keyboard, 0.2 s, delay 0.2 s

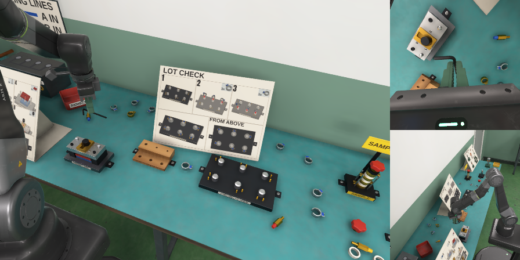R -339 552 687, -4 100 -1, -41 -1 91, 5. Base. Camera 716, 4 68 73, 100 -5 0

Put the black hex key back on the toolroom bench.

> d11 f10 w22 i6 q4 l10 x5
